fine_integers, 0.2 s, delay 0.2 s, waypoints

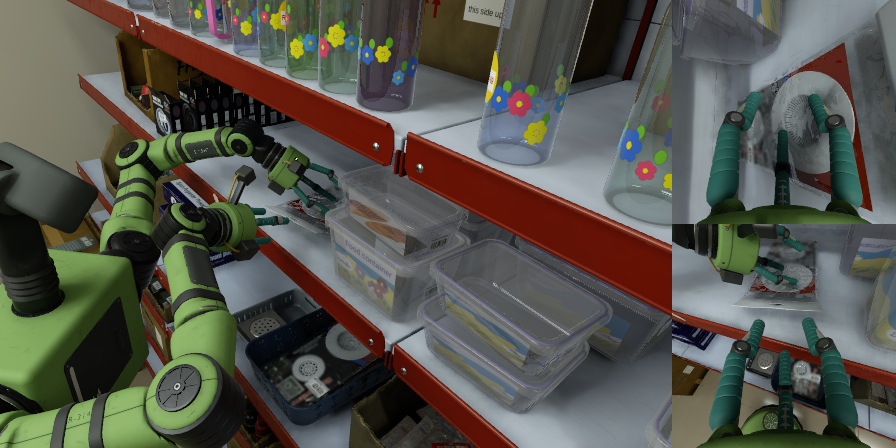R 324 282 417, 38 83 -40, 88 -19 44, 51. L 423 461 390, 84 0 -54, -27 -86 -42, 62. Camera 535 -521 913, -9 85 -51, 99 13 4
32380,28197,41720,-16182,-17406,-14761,5058,42328,46072,38996,-24704,6670,-13460,6205

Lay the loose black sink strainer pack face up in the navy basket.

32423,28235,41771,-16183,-17400,-14767,5057,42770,45407,38922,-24593,8383,-13986,6199
